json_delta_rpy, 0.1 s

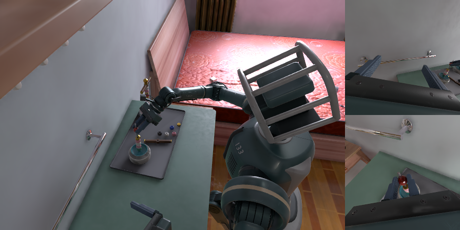R 569 -68 983, 50 61 -62, 77 -64 -1, 24. L 367 394 1157, 98 -16 -14, -19 -97 -16, 110. Base. Camera 151 594 1769, 26 -69 -68, -94 -34 0

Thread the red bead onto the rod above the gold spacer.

{"right": {"position": {"x": 0.1, "y": 0.0, "z": -10.3}, "grip": 0.00}}
